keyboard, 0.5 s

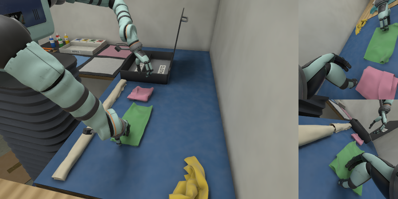R -104 514 464, 1 100 4, 27 -4 96, 36, tips 13 15 104, 18 63 105, 3 64 106. L -28 395 774, 2 100 -2, -76 3 64, 33, tips 12 -17 104, 18 -63 105, 3 -63 105. Base. Camera 527, 0 58 81, 100 0 0

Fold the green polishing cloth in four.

R> w2 x22 thumb 1 15 -3 index 0 -9 -2 middle 0 -6 -2 L> x1
